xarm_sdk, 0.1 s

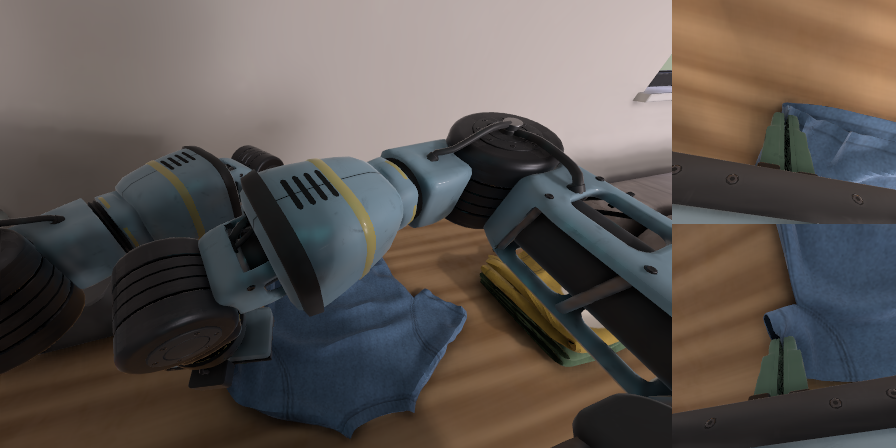R 412 74 817, 22 5 -97, -14 -99 -9, 2. L 652 17 789, 9 4 -100, 0 -100 -4, 3. Base. Head -16 38. Camera 242 -23 1166, 76 -21 -62, -27 -96 0
right.set_servo_cartesian([411.8, 74.5, 817.2, -174.8, -12.3, -9.3])
right.set_gripper_position(19)
left.set_servo_cartesian([652.2, 16.6, 789.5, -177.6, -4.9, -0.3])
left.set_gripper_position(20)
base.move(0.0, 0.0, 0.0)
head.move(-15.7, 38.3)

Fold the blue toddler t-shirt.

right.set_servo_cartesian([411.9, 56.9, 833.6, -173.2, -11.6, -7.2])
right.set_gripper_position(13)
left.set_servo_cartesian([652.4, 10.4, 795.9, -176.9, -6.0, -0.3])
left.set_gripper_position(19)
base.move(0.0, -0.2, 0.0)
